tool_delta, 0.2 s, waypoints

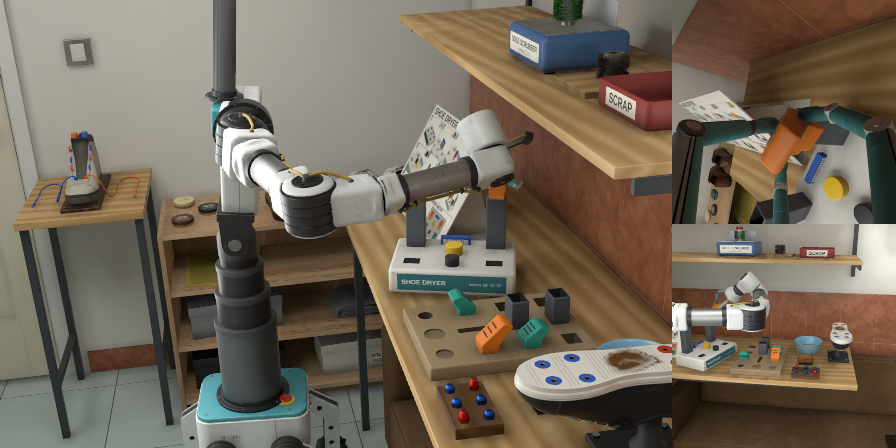R 324 637 1780, 26 57 78, -24 82 -52, 31, tips 0 -13 196, 24 9 199, -25 10 199. Base. Camera 888, -2 38 92, 100 5 0

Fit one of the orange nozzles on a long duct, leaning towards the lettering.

R491482528498489485485t500508497i472491491m528491491
